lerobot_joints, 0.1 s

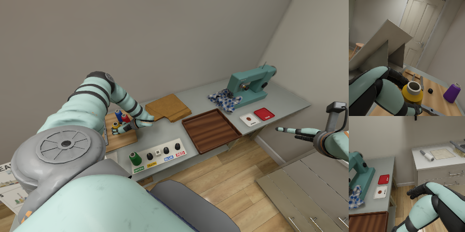R joints 74 71 -67 132 -158 94 -46, 469 -167 340, 45 59 -67, 49 -79 -36, 81, tips 13 -10 103, 18 89 104, 3 90 105. L joints 70 65 -128 92 -139 118 36, 235 561 128, -4 92 -39, 100 4 -1, 35, tips 13 -12 105, 18 -59 105, 4 -60 105. Torso joints 335. Base. Head 32 47. Camera 82 44 683, 55 36 -76, 53 -85 -2
{"right_j1.pos": 73.7, "right_j2.pos": 71.4, "right_j3.pos": -66.9, "right_j4.pos": 132.1, "right_j5.pos": -157.8, "right_j6.pos": 94.1, "right_j7.pos": -45.8, "right_grip.pos": 100, "right_thumb_x.pos": 12.6, "right_thumb_y.pos": -10.3, "right_thumb_z.pos": 103.3, "right_index_x.pos": 17.8, "right_index_y.pos": 89.0, "right_index_z.pos": 104.3, "right_middle_x.pos": 3.4, "right_middle_y.pos": 89.6, "right_middle_z.pos": 105.3, "left_j1.pos": 69.5, "left_j2.pos": 64.6, "left_j3.pos": -127.9, "left_j4.pos": 91.7, "left_j5.pos": -139.1, "left_j6.pos": 118.5, "left_j7.pos": 35.6, "left_grip.pos": 44, "left_thumb_x.pos": 12.8, "left_thumb_y.pos": -11.7, "left_thumb_z.pos": 104.6, "left_index_x.pos": 17.9, "left_index_y.pos": -58.8, "left_index_z.pos": 105.4, "left_middle_x.pos": 3.6, "left_middle_y.pos": -60.1, "left_middle_z.pos": 105.1, "t1.pos": 335.5, "forward.pos": 0.0, "left.pos": 0.0, "turn_left.pos": 0.0, "pan.pos": 32.0, "tilt.pos": 46.9}

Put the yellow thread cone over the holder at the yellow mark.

{"right_j1.pos": 73.7, "right_j2.pos": 71.5, "right_j3.pos": -66.8, "right_j4.pos": 132.3, "right_j5.pos": -157.9, "right_j6.pos": 94.2, "right_j7.pos": -45.7, "right_grip.pos": 100, "right_thumb_x.pos": 12.6, "right_thumb_y.pos": -10.3, "right_thumb_z.pos": 103.3, "right_index_x.pos": 17.8, "right_index_y.pos": 89.0, "right_index_z.pos": 104.3, "right_middle_x.pos": 3.4, "right_middle_y.pos": 89.6, "right_middle_z.pos": 105.3, "left_j1.pos": 71.6, "left_j2.pos": 59.0, "left_j3.pos": -127.3, "left_j4.pos": 95.1, "left_j5.pos": -136.5, "left_j6.pos": 127.8, "left_j7.pos": 42.2, "left_grip.pos": 25, "left_thumb_x.pos": 14.0, "left_thumb_y.pos": -33.6, "left_thumb_z.pos": 100.5, "left_index_x.pos": 17.2, "left_index_y.pos": -44.8, "left_index_z.pos": 101.4, "left_middle_x.pos": 3.9, "left_middle_y.pos": -53.3, "left_middle_z.pos": 103.3, "t1.pos": 335.5, "forward.pos": 0.1, "left.pos": -0.1, "turn_left.pos": 0.0, "pan.pos": 32.0, "tilt.pos": 46.9}
